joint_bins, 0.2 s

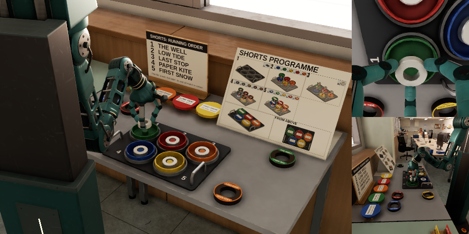R joints 2 7 118 -28 -94 -143, 438 -63 68, 0 0 -100, -67 75 0, 44, tips 0 -30 153, 27 16 152, -26 15 152. Torso joints 658. Base. Camera -874 -559 954, 81 24 -53, 26 -96 -2

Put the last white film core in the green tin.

127 124 120 128 138 134 51 128 128 128 128 128 128 128 128 128 128 128 128 128
